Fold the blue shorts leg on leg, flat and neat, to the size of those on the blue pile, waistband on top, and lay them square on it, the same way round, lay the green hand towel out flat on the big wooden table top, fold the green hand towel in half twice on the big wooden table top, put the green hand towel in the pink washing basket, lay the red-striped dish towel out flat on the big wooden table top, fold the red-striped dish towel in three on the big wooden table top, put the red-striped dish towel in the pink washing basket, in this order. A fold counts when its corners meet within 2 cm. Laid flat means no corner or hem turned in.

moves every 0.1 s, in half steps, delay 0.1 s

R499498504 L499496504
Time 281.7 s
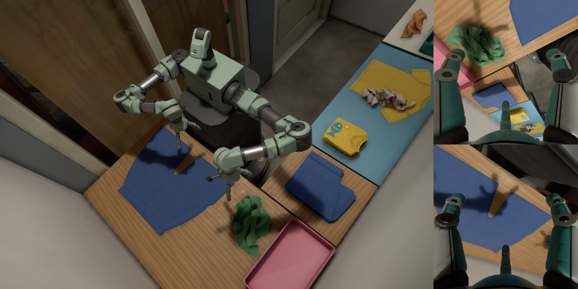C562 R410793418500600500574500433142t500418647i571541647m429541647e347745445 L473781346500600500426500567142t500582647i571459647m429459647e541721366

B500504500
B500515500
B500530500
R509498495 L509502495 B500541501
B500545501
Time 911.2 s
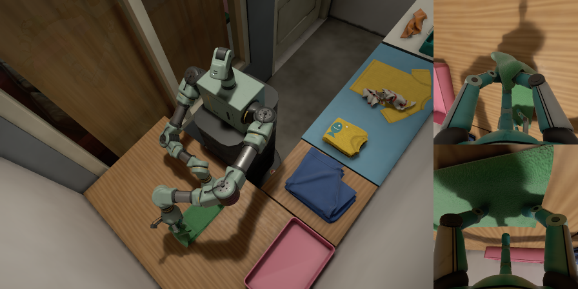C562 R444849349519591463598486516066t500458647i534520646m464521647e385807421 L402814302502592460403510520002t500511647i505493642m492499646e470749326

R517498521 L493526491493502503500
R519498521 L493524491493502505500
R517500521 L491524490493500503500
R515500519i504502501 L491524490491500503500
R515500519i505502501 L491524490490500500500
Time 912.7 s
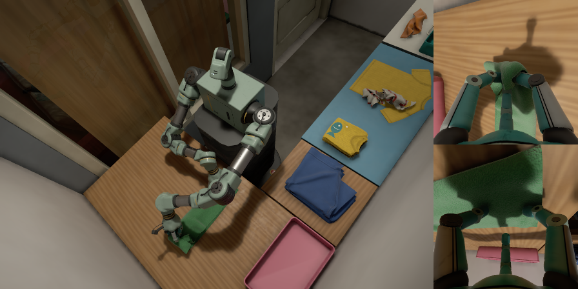C562 R454849359519591463598486516067t500458647i535521647m464521647e387809421 L396832293500584445402512519002t500511647i505493642m492499646e463762330

R512498514 L491524492492500501500
R510498514 L493524495492500499500
R510500512i505503501 L491524494490500498500
R511500510 L490526498490500498500e469522525
R511498510 L490526498490500498500e467522527
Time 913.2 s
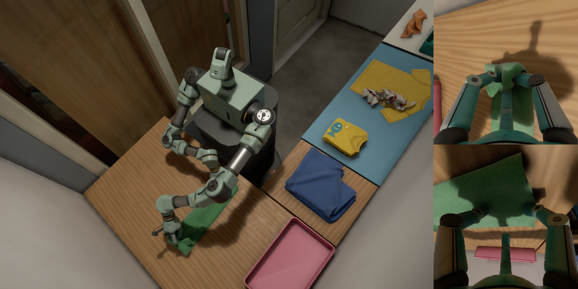C562 R456849361519591463598486516067t500458647i536520646m464521647e388810421 L394838291500580440403514518002t500511647i505492642m492499646e458766334

R509498510 L490524498492500499500
R507498509 L492520501494498497500
R505500507 L494516501494498499500
R503498505e503508507 L496510501
Ri501501501 L498506502496500499500
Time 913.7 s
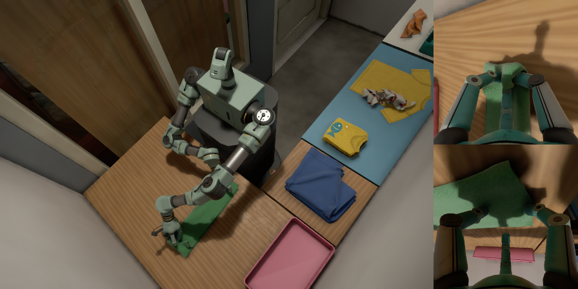C562 R457849363519591463598486516069t500458647i538522647m464521647e388810421 L392843290502577436403516516002t500511647i505492642m492498646e454769338

L500500502
hold
R502498502i500501500
hold
Ri500501500
Ri500501500
hold
Ri500500499 L500496502
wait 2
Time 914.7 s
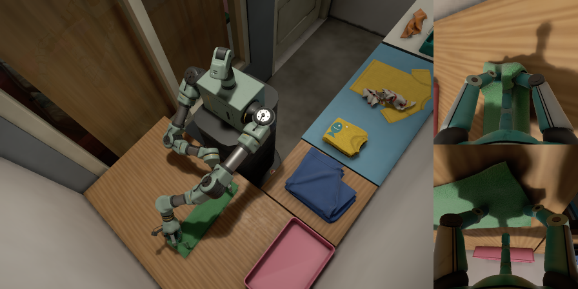C562 R457849363519591463598486516067t500458647i536521647m464521647e389811422 L391844290503576435403517516002t500511647i505492642m492498646e453770339

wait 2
Ri500500501
Rt500497500i503502501m497502500
R500494502i504502500 L502494502t500483488i489511490m523510482
R500492502t500497500i504502500 Lt500509497i512498501m495494497
R500488502i504502500 L500492500t500530499i531487504m473481500
R502484502i501500500 L500492500t500530500i535485505m468478501
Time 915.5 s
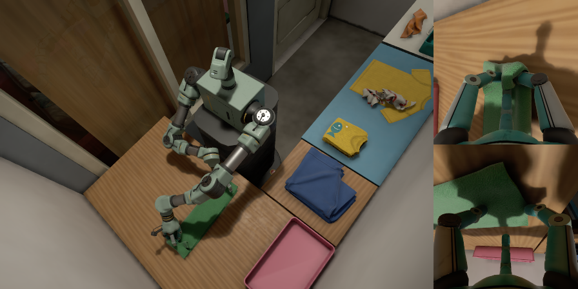C562 R457848363519591463598486516074t500456647i540523647m461522647e388810421 L391844290503576435403517516017t500520645i514490643m488494644e453770339

R500480502 L498492500t500529501i529486503m470481502
R497480504i499499500 L498492500t500512500i513493501m486492500
R493480505 L498492500t500504500i503498500
R491480507 L500492500t500499500
R488480508 L500492500
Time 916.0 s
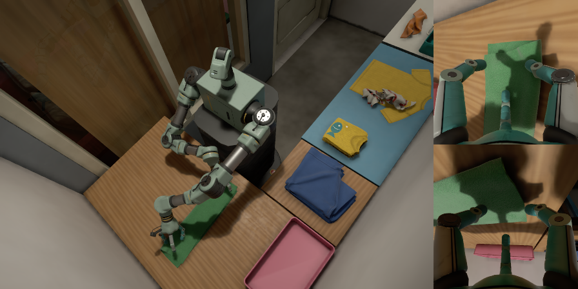C562 R456844363519591463598486516074t500455647i540523647m461523647e387808420 L390843289503576435403517516075t500546646i540477647m460477646e453770340

R488480508 L500492500
R486482510 L502490502m501500500
R487482508 L501488504
R484484510502498502500 L501486504
R485484508503496505500 L501484506
